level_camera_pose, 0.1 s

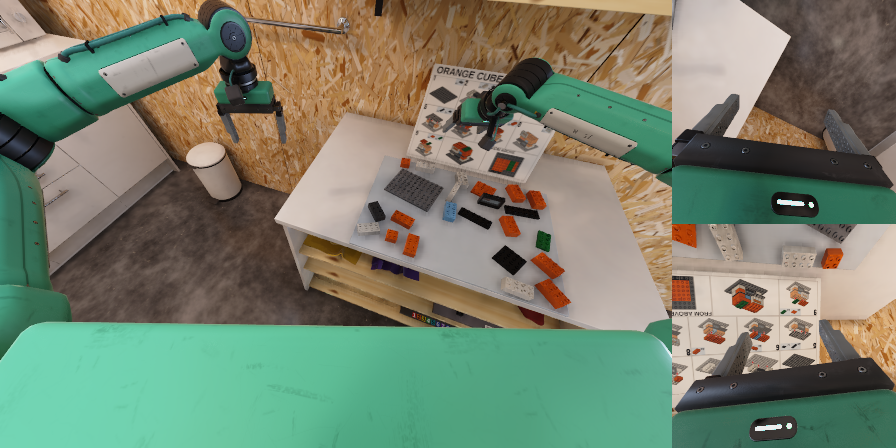R 365 374 591, 3 80 60, -100 0 6, 87. L -192 337 496, 0 100 0, -100 0 1, 110. Base. Camera 573, 0 82 57, 100 0 0
R591593398503580560400500506087 L452584374500600500400500501110 B500500500

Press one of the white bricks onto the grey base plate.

R588604402506590542401500515075 L452585374500600500400500501110
